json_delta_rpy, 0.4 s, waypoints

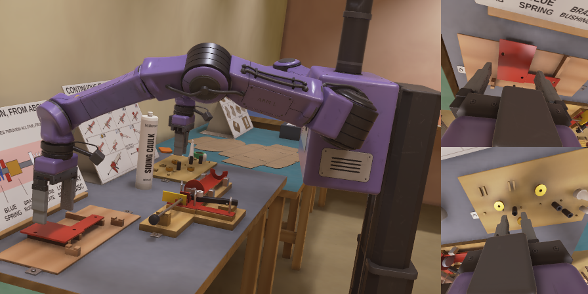R 495 -449 70, 0 0 -100, -18 -98 0, 28. L 652 246 62, 0 0 -100, -19 -98 0, 94. Base. Camera 228 1367 492, 7 -98 -21, -99 -10 12

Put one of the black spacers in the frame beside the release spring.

{"right": {"position": {"x": -0.6, "y": 0.3, "z": -38.1}, "rotation": {"roll": 0.0, "pitch": 0.0, "yaw": -0.5}}, "left": {"position": {"x": 0.0, "y": 0.1, "z": 0.0}}}
